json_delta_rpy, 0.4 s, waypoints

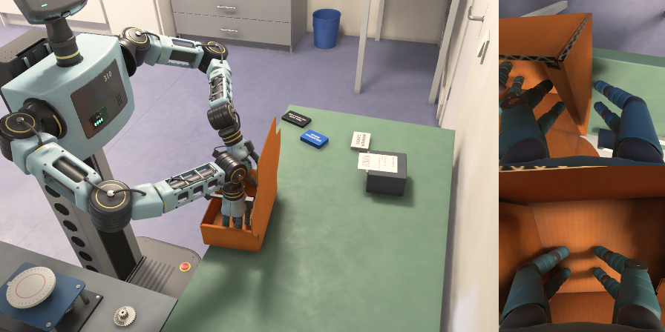R 503 -46 818, 0 1 -100, -9 100 1, 34, tips 19 -25 131, 19 25 131, -19 25 131, -19 -25 131. L 485 126 846, 46 -16 -87, -3 98 -20, 57, tips 18 25 131, 19 -48 131, -19 -33 131, -19 27 131. Base. Camera 896 -790 1770, -32 69 -65, 93 36 -7

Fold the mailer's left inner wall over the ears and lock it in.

{"right": {"position": {"x": -0.1, "y": -1.6, "z": -10.4}, "rotation": {"roll": -0.3, "pitch": 0.3, "yaw": 0.0}, "grip": 0.33, "thumb": {"thumb_x": 0.0, "thumb_y": -0.3, "thumb_z": 0.4}, "index": {"index_x": 0.0, "index_y": 2.3, "index_z": 0.8}, "middle": {"middle_x": 0.0, "middle_y": 0.9, "middle_z": 0.4}, "ring": {"ring_x": 0.0, "ring_y": -1.5, "ring_z": 0.2}}, "left": {"position": {"x": 2.3, "y": 6.1, "z": -3.8}, "rotation": {"roll": -6.3, "pitch": 1.2, "yaw": -3.0}, "grip": 0.44, "thumb": {"thumb_x": 0.0, "thumb_y": -8.0, "thumb_z": 0.0}, "index": {"index_x": 0.0, "index_y": 1.6, "index_z": 0.1}, "middle": {"middle_x": 0.0, "middle_y": -1.3, "middle_z": -0.4}, "ring": {"ring_x": 0.0, "ring_y": -9.2, "ring_z": -0.5}}, "base": {"forward": 0.0, "left": 0.1, "turn_left": 0.0}}
